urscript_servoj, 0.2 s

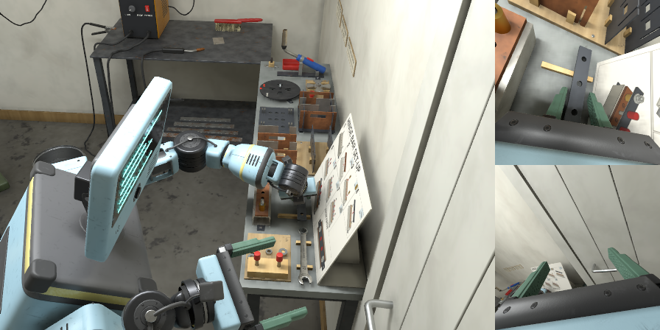R joints 62 102 33 134 79 -64 -109, 413 -342 1260, 99 8 -7, 5 -96 -29, 110. L joints 130 17 -101 59 -117 86 117, 739 237 844, 38 45 -81, 91 -36 22, 38. Torso joints 280. Base. Camera 212 -747 1827, 26 75 -61, 95 -32 1
servoj([1.0855, 1.7815, 0.5809, 2.3437, 1.3710, -1.1093, -1.8982]) # right
rq_move(0) # right
servoj([2.2660, 0.3007, -1.7619, 1.0352, -2.0468, 1.5026, 2.0362]) # left
rq_move(166) # left
set_torso([0.280])
set_base([0.000, 0.000, 0.0000])

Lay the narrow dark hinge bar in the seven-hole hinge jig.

rq_move(254) # left
set_base([0.000, 0.000, 0.0002])
